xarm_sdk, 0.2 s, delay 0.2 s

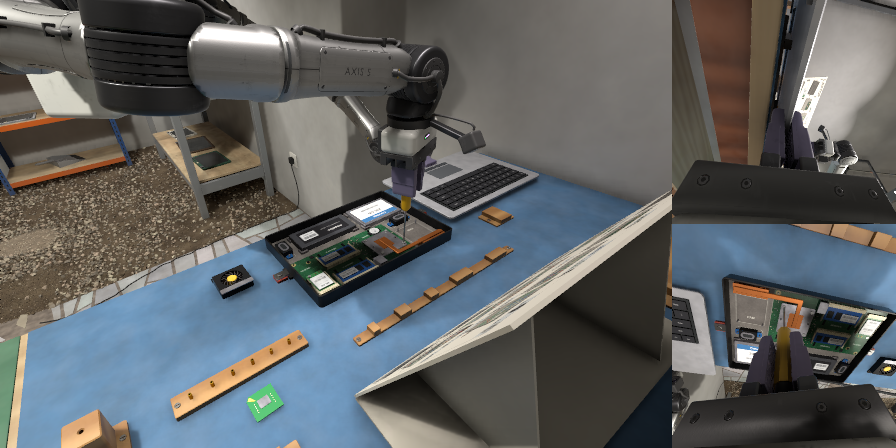R 617 -134 136, 0 0 -100, -32 -95 0, 16. L 639 231 13, 75 -66 0, 0 0 100, 5. Base. Camera 659 -672 406, -26 80 -54, 96 26 -7
right.set_servo_cartesian([616.5, -134.2, 135.9, -179.8, -0.1, -18.5])
right.set_gripper_position(145)
left.set_servo_cartesian([639.2, 231.1, 12.5, 90.2, -0.1, 48.9])
left.set_gripper_position(42)
base.move(0.0, 0.0, 0.0)

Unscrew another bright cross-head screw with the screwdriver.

right.set_servo_cartesian([615.8, -132.3, 132.9, -179.9, -0.4, 38.5])
right.set_gripper_position(0)
left.set_servo_cartesian([639.2, 231.0, 12.4, 90.0, -0.2, 48.9])
left.set_gripper_position(0)
base.move(-0.1, 0.1, 0.0)
